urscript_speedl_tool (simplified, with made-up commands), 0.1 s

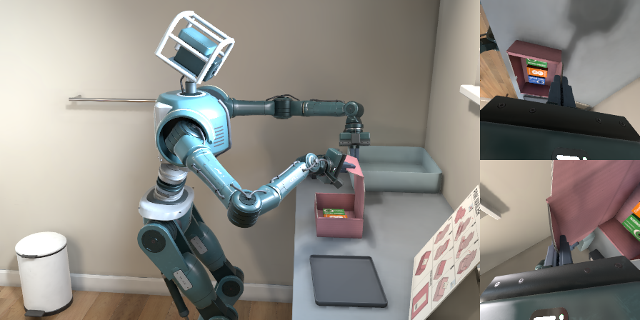R 370 572 1686, 78 25 58, -33 94 4, 2. L 427 627 1878, 0 93 -37, 99 -3 -9, 2. Base. Camera 1599, 0 31 95, 100 0 0

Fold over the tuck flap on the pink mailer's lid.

right: speedl(in_tool([0.005, 0.032, 0.004, 0.87, -0.02, -0.76]), a=5)
right: rq_move(255)
left: speedl(in_tool([0.000, 0.000, 0.000, 0.00, 0.00, 0.00]), a=5)
left: rq_move(255)
set_base([0.000, 0.000, 0.00])
